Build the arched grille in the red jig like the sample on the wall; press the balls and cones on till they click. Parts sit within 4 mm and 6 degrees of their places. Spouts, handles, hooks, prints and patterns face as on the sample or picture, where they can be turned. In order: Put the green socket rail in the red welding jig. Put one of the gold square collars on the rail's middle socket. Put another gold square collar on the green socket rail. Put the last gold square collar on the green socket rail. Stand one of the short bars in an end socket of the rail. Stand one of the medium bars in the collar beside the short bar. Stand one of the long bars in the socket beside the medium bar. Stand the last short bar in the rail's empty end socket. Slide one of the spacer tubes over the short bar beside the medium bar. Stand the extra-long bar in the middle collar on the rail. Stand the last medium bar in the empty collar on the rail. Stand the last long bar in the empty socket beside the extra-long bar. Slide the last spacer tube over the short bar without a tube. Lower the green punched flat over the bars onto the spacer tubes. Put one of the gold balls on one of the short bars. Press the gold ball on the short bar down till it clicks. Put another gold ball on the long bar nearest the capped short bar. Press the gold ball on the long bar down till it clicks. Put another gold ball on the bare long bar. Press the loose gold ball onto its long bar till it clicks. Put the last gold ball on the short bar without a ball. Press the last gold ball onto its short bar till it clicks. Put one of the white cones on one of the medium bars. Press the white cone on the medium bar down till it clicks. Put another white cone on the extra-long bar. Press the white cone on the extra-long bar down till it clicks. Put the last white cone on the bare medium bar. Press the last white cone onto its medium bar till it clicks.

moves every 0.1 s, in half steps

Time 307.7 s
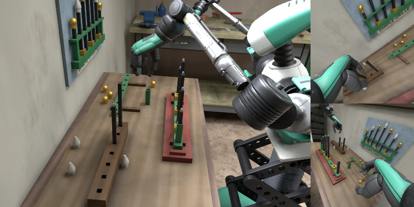C529 R539586583495591458414475456042t515518624i524575626m506576625r490541566l479539560e631594606 L489586452500600505600501492013t515473624i515434626m506456574r490459566l478461560e558570383

L423530424
L425528425500498500500
L427534429
L442544444
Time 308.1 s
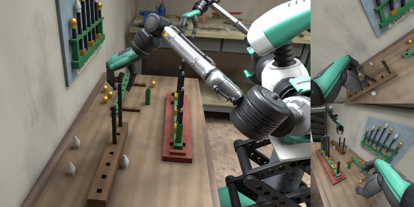C529 R539586583495591458414475456042t515518624i524575626m506576625r490541566l479539560e631594606 L474593437500600505600500493013t515473624i515434626m506456574r490459566l478461560e557576381

L460552462
L481546480e503516488
L494532493e504508491
L502516501
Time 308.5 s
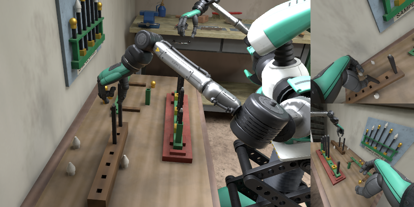C529 R539586583495591458414475456042t515518624i524575626m506576625r490541566l479539560e632593606 L470601434500600505600500493013t515473624i515434626m506456574r490459566l478461560e557579379

hold
hold
hold
L500498500
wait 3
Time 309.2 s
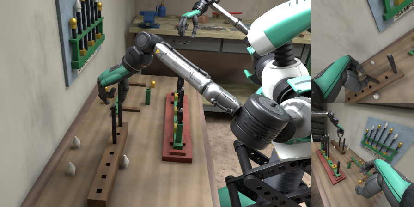C529 R539586583495591458414475456042t515518624i524575626m506576625r490541566l479539560e631593606 L470602434500600505600501493013t515473624i515434626m506456574r490459566l478461560e557580379

L500510500503498499500
L501524498
L501538498
L501546498
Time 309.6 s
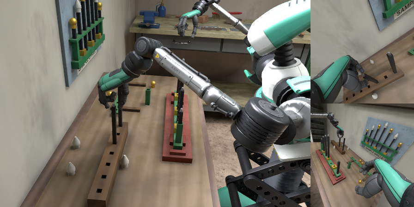C529 R539586583495591458414475456042t515518624i524575626m506576625r490541566l479539560e631593606 L470606434500600506600500494013t515473624i515434626m506456574r490459566l478461560e558582377

L502554501
L502556501t500498500i500503500
L500546500t500496500i500506500
L500530500
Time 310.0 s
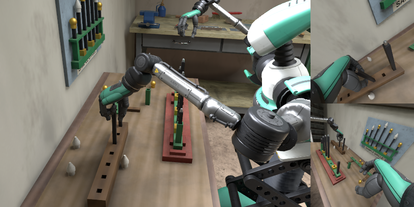C529 R539586583495591458414475456042t515518624i524575626m506576625r490541566l479539560e631593606 L470617434500600506600500494010t515471624i515436626m506456574r490459566l478461560e558586376

L500514500t500496500i501506500
Lt500497500i501506500e503492499
Lt500497500i501506500
Lt499497500i500506499
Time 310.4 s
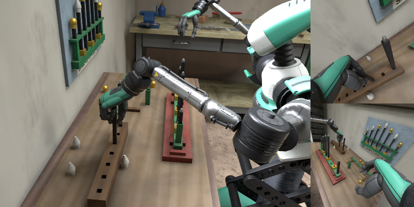C529 R539586583495591458414475456042t515518624i524575626m506576625r490541566l479539560e631593606 L470619434500600506600500494003t515468624i516442626m506456574r490459566l478461560e559585375

Lt500499500i500503499
Lt500495498i501507497m500500499r500500499l501500499
Lt501490497i502511496m500500497r500500497l501500497
Lt501489497
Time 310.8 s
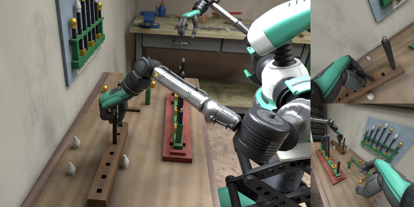C529 R539586583495591458414475456042t515518624i524575626m506576625r490541566l479539560e631593606 L470619434500600506600500494002t515467624i516444625m506456572r490459564l479461558e559586375

Lm500500497r500500497
Lm500500497r500500497l501500498
L500496500m500500497l501500498
L500482500t501491497m500500497r500500497l500500498
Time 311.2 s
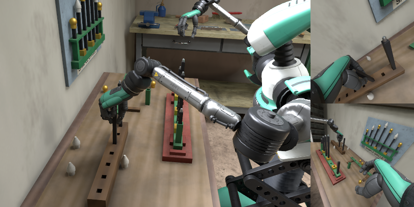C529 R539586583495591458414475456042t515518624i524575626m506576625r490541566l479539560e631593606 L470619434500600506600500494001t515466624i516444626m506456569r490460561l479461555e559586375

L500464500m500500497l500500498
L502444501m500500497r500499497l500500498
L504434502i501509497m500500497l500499498
L506428507t501491498m500500497r500499498l500499498
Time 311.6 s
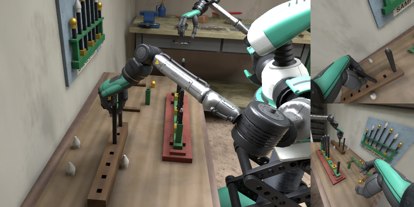C529 R539586583495591458414475456042t515518624i524575626m506576625r490541566l479539560e631593606 L470608434500600506600500494002t515467624i516444626m506456565r490459558l479460553e558583377

L509430513r500499498
L517434525498500499500
L524442538m500499499r499499499l500499499
L536456554e495472520
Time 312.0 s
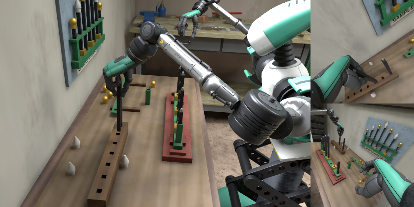C529 R539586583495591458414475456042t515518624i524575626m506576625r490541566l479539560e631593606 L474596440501600506600500494002t515467624i516444626m506455563r490458556l478459551e557578381

L546470568497500501500e495474520
L555480581e494474523
L560486590498498499500e487476532
L564488596498498499500e487472538
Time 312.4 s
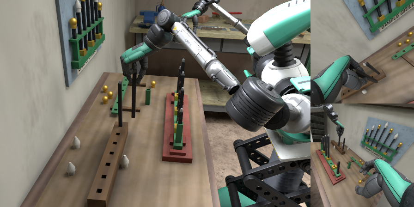C529 R539586583495591458414475456042t515518624i524575626m506576625r490541566l479539560e631594606 L485592456500600504600500495002t515467624i516444626m506455563r490458556l478459551e555573385

L565488598
L566490599498500499500
L565490601496500498500
L565490601e487466567
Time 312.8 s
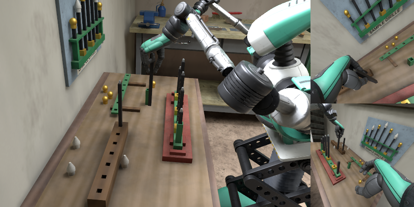C529 R539586583495591458414475456042t515518624i524575626m506576625r490541566l479539560e631593606 L499591477501600502600499495002t515467624i516444626m506455563r490458556l478459551e552567396

L566488599497500501500
L566488599497498501500
L565488598
L563494598
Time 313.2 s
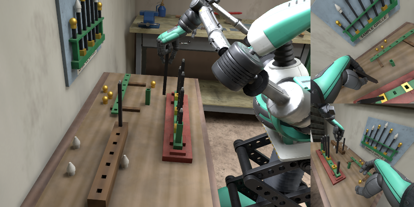C529 R539586583495591458414475456042t515518624i524575626m506576625r490541566l479539560e631594606 L512589497500600500600500496002t515467624i516444626m506455563r490458556l478459551e550561411

L563496593498500499500e503476583
L559498587e509476579
L552496577e512480574
L542500561500500500500
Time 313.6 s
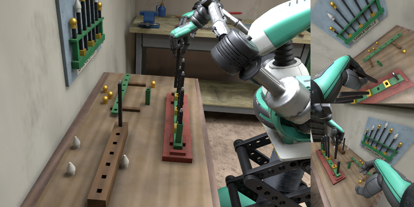C529 R539586583495591458414475456042t515518624i524575626m506576625r490541566l479539560e631593606 L524589514500600499600500496002t515467624i516444626m506455563r490458556l478459551e552557427

L531502547
L519516531498498499500
L511528518
L507538508500500500500
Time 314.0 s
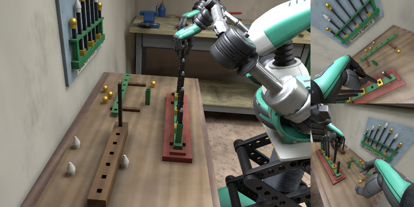C529 R539586583495591458414475456042t515518624i524575626m506576625r490541566l479539560e632593606 L527593520501600498600499497002t515467624i516444626m506455563r490458556l478459551e553557435

L504538502
L501530498
L500518500
L500508500
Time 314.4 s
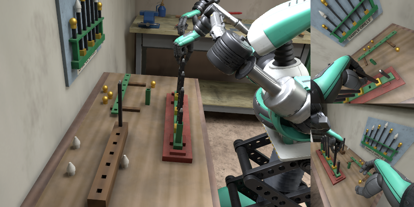C529 R539586583495591458414475456042t515518624i524575626m506576625r490541566l479539560e632593606 L527599520501600498600499497002t515467624i516444626m506455563r490458556l478459551e551559435

L502502501
hold
hold
L501498498
hold
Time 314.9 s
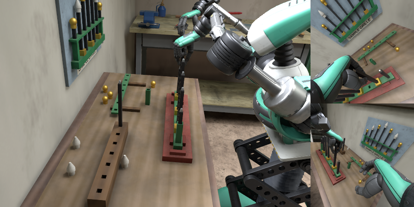C529 R539586583495591458414475456042t515518624i524575626m506576625r490541566l479539560e632593606 L528599520501600498600499497002t515467624i516444626m506455563r490458556l478459551e551560435

hold
hold
L500498500
L498500499
L498502499
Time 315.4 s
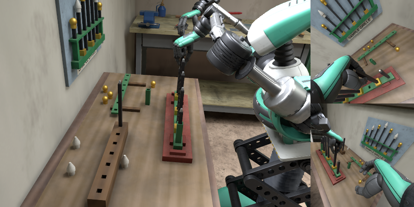C529 R539586583495591458414475456042t515518624i524575626m506576625r490541566l479539560e632593606 L527600520501600498600499497002t515467624i516444626m506455563r490458556l478459551e551560434

L498504499
L500508500
L501512498t501491497i501508497r500499499e501498503
L501508498
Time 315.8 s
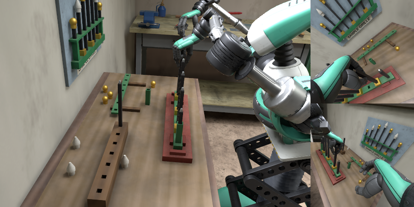C529 R539586583495591458414475456042t515518624i524575626m506576625r490541566l479539560e632593606 L527602520501600498600499497002t515466624i516444626m506455563r490457556l478459551e550560434

hold
hold
L502498501
hold
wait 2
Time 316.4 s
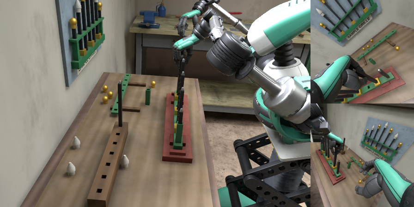C529 R539586583495591458414475456042t515518624i524575626m506576625r490541566l479539560e631593606 L527602520501600498600499497002t515466624i516444626m506455563r490457556l478458551e550560434

L500504500
L500512500
L500518500
L500518500
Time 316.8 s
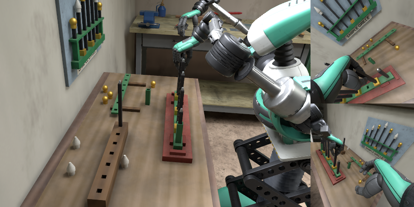C529 R539586583495591458414475456042t515518624i524575626m506576625r490541566l479539560e631593606 L527605520501600498600499497002t515466624i516444626m506455563r490457556l478458551e550561434

L501516498
L501512498
L500506500
L500502500
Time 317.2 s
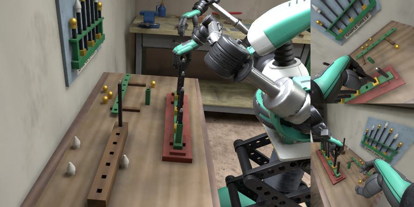C529 R539586583495591458414475456042t515518624i524575626m506576625r490541566l479539560e631593606 L527607520501600498600499497002t515466624i516444626m506455563r490457556l478458551e549562434

hold
hold
hold
L502504496502500501500
L502510492506500501500
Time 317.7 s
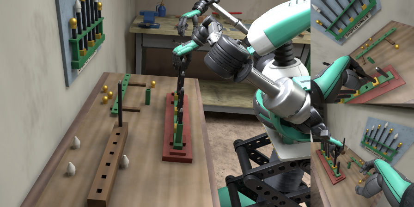C529 R539586583495591458414475456042t515518624i524575626m506576625r490541566l479539560e631593606 L527608519500600499600500497002t515466624i516444626m506455563r490457556l478458551e549562434

L501514487509502500500
L500516487509502500500
L500514487507502499500
L501514489507502499500t501493498i501506498
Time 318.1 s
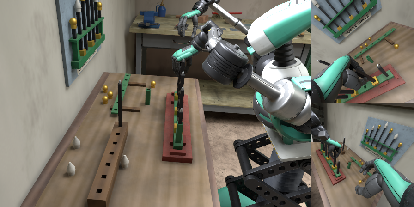C529 R539586583495591458414475456042t515518624i524575626m506576625r490541566l479539560e631593606 L527612517501600505600499495002t515466624i516444626m506455563r490457556l478458551e547565428

L501508494t500498499i500502499
L501504498t500501500i500499500
Lt500501500i500499500
Lt500502500i500498500
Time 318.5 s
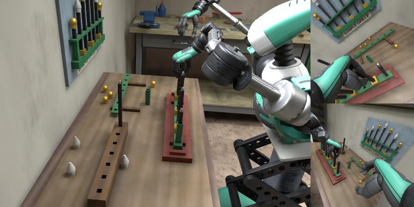C529 R539586583495591458414475456042t515518624i524575626m506576625r490541566l479539560e632593606 L527613517501600507600499495004t515468624i516442626m506455563r490457556l478458551e547566427

Lt500502500i500498500
L501496498t500506500i499493500m500500502r500501501l500501501
L501484498i499492500m500499504r500501502l501502503
L503466499t500503500m500500505r500502506l501502505e511480501
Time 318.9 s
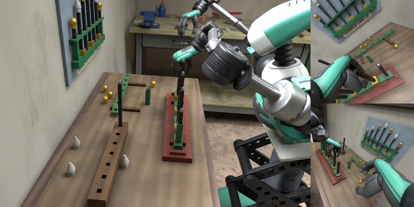C529 R539586583495591458414475456042t515518624i524575626m506576625r490541566l479539560e631593606 L527611517501600506600499495013t515473624i515435626m506454566r490458557l478460553e547565427

L502444501m500502507r500501504
L502430501
L500424500m500501504r500502503l500500502
L497428496m500500502r500502503
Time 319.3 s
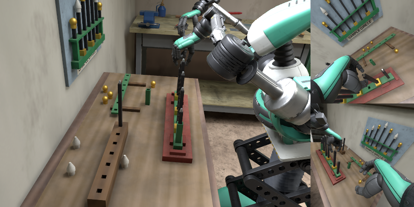C529 R539586583495591458414475456042t515518624i524575626m506576625r490541566l479539560e631594606 L527597517501600506600499495013t515473624i515433626m506457572r490460562l478461557e550560427

L482436481m500500502r500501503l500500502
L466448464m500500502r500500502
L446464442l501500502
L433478427r500499501e499506440
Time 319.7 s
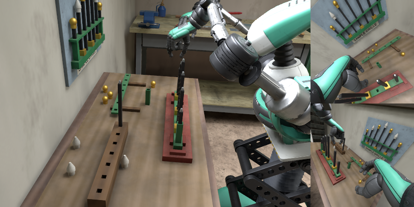C529 R539586583495591458414475456042t515518624i524575626m506576625r490541566l479539560e631594606 L519588508501600507600499495013t515473624i515433626m507457574r490461565l479461559e550559422

L424488421r500499501e499512436
L423492418499500502500r500499501e499516440
L423498420e499520445
L423498420
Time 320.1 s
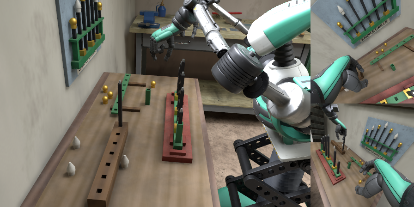C529 R539586583495591458414475456042t515518624i524575626m506576625r490541566l479539560e631594606 L503586492501600506600500495013t515473624i515433626m507457574r490460566l479461559e550562410

L423496420
L425496419499502502500
L425498419
L425498419e503514470
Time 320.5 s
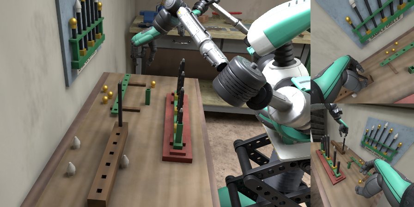C529 R539586583495591458414475456042t515518624i524575626m506576625r490541566l479539560e631594606 L487586476500600506600500494013t515473624i515433626m507457574r490460566l479461559e550567401

L424502421e503514475
L428508422e500514480
L441526437
L456534453499500502500
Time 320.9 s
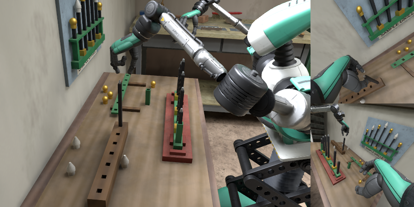C529 R539586583495591458414475456042t515518624i524575626m506576625r490541566l479539560e631593606 L473589462500600506600500494013t515473624i515433626m507457574r490460566l479461559e550570397

L476536476
L493528492
L502516501
hold
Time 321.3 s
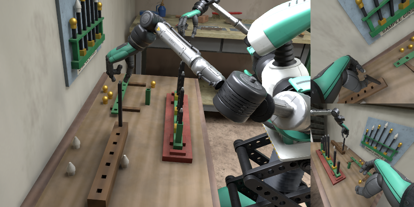C529 R539586583495591458414475456042t515518624i524575626m506576625r490541566l479539560e631593606 L471594460499600506600501494013t515473624i515433626m507457574r490460566l479461559e550573395

L500498500500500500500
hold
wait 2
L502510501
L503524499501500498500
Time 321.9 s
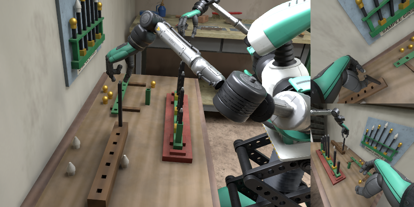C529 R539586583495591458414475456042t515518624i524575626m506576625r490541566l479539560e631593606 L471595460500600506600501494013t515473624i515433626m507457574r490460566l479461559e550573395

L501540498
L501548498
L500554500
L502554501t500498500i500504500e501514487
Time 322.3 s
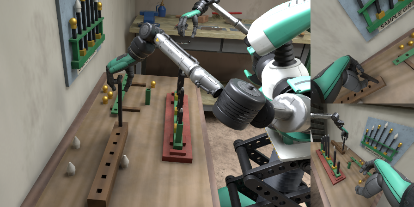C529 R539586583495591458414475456042t515518624i524575626m506576625r490541566l479539560e631593606 L471604460501600506600500494013t515473624i515433626m507457574r490460566l479461559e549578392

L500544500t500496500i500506500e502510490
L500530500t500496500
L502516501t500496500i501506500
Lt500497500i501506500
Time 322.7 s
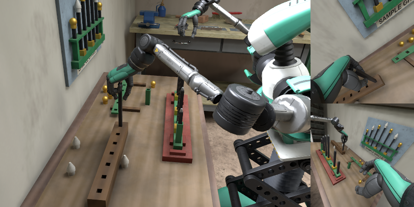C529 R539586583495591458414475456042t515518624i524575626m506576625r490541566l479539560e632593606 L471611460501600506600500494006t515469624i515439626m507457574r490460566l479461559e549579391

Lt500497500i501506500
Lt500496500i501506499
Lt499500500i500503499
Lt500495499i501506498m500500499r500500499
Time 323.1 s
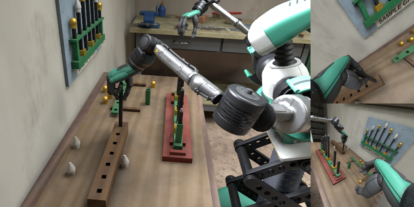C529 R539586583495591458414475456042t515518624i524575626m506576625r490541566l479539560e632593606 L471611460501600506600500494003t515468625i516443626m507457574r490460566l479461559e549579391

Lt501491497i502510496m500500497r500500497l500500497
Lt501489496i502511496
Lt501489496i501512496m500500497r500500497l501500497
Lt501489497m500500497r500500497l501499498
L500496500t501490497i502511496m500500497l501499498
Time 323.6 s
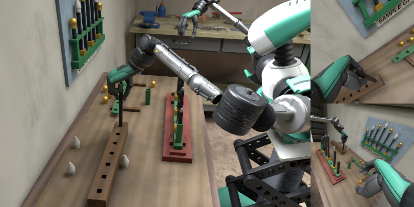C529 R539586583495591458414475456042t515518624i524575626m506576625r490541566l479539560e632593606 L471611460501600506600500494001t515467624i516445626m507456570r490460562l479460556e549580391

L501482498m500500497r500500497l500500498
L501464498i502510497m500500497l500500498
L502442501t501490498i501509497m500500497r500499497l500500498
L503430504t501491498m500500497l500499498
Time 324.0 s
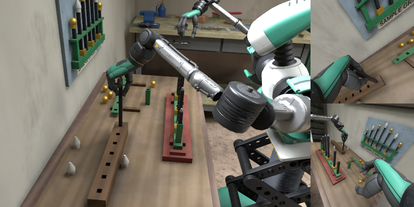C529 R539586583495591458414475456042t515518624i524575626m506576625r490541566l479539560e632593606 L471606460501600506600500494002t515467624i516445626m507456566r490460559l479460553e549578392

L508428506498500499500m500500497r500499498l500499498
L515434511t501490497
L526444521m500499498r499499499l500499499
L538456531497498501500e507470514
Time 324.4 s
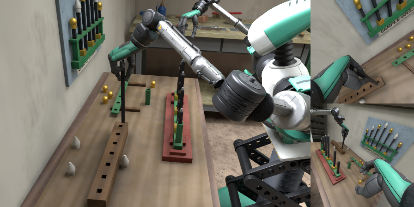C529 R539586583495591458414475456042t515518624i524575626m506576625r490541566l479539560e632593606 L474593462501600505600499494002t515467624i516445626m507456564r490459557l478459552e550572396

L554472545e508472512
L569484556497498501500t501491497r500499499
L582492567496500500500
L587492574
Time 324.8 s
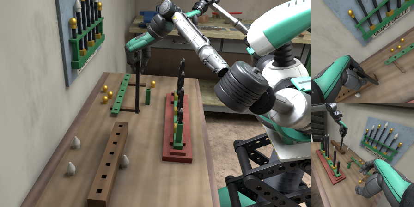C529 R539586583495591458414475456042t515518624i524575626m506576625r490541566l479539560e631594606 L487589472500600503600500495002t515467624i516445626m507455563r490458556l478458551e551568398

L593494576496498498500
L594494577e501470540
L594494577496498500500e503468546
L591496575e502470552
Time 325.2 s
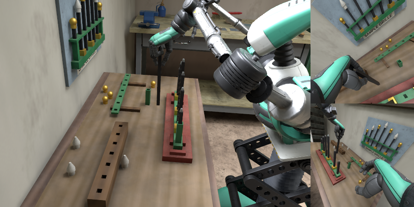C529 R539586583495591458414475456042t515518624i524575626m506576625r490541566l479539560e631593606 L506588488500600501600500496002t515467624i516445626m507455563r490458556l478458551e551562406

L583498572e503474554
L574498563498500499500
L562498551
L548500540498500499500
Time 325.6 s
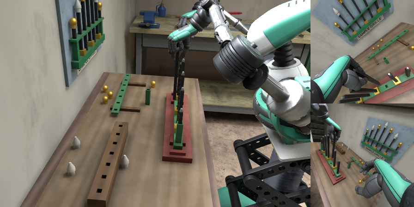C529 R539586583495591458414475456042t515518624i524575626m506576625r490541566l479539560e631594606 L522588501500600499600500496002t515467624i516445626m507455563r490458556l478458551e552557417

L532510526498498499500
L519522516
L510532507
L504536502
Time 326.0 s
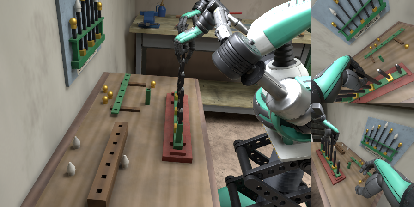C529 R539586583495591458414475456042t515518624i524575626m506576625r490541566l479539560e631594606 L527593505500600498600500497002t515467624i516445626m507455563r490458556l478458551e551558420

L500528500
L500516500
L502506501
L502502501
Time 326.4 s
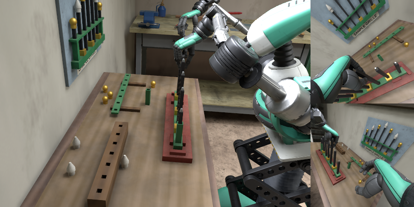C529 R539586583495591458414475456042t515518624i524575626m506576625r490541566l479539560e631594606 L527597505500600498600500497002t515467624i516445626m507455563r490458556l478458551e550559420

hold
L501498498
hold
hold
